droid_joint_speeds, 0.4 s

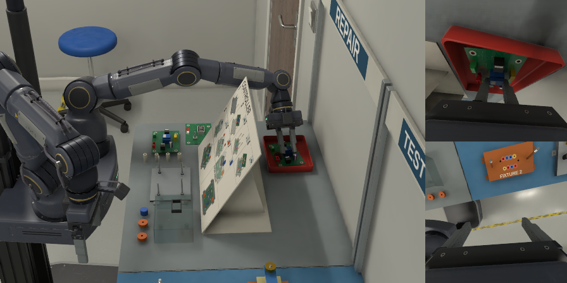R joints 30 -8 -13 96 -17 78 -41, 251 -497 1066, 0 0 -100, 0 -100 0, 110. L joints -1 73 -39 32 59 78 82, 719 164 879, 18 -62 -76, 96 27 0, 27. Torso joints 480. Base. Camera 596 -1493 2002, -6 83 -55, 100 7 0

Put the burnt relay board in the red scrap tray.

[0.00, 0.00, 0.00, 0.00, 0.00, 0.00, 0.00, 0.00, 0.00, 0.00, 0.00, -0.01, 0.00, 0.01, 0.01, 0.62, 0.000, 0.000, 0.000, 0.000]
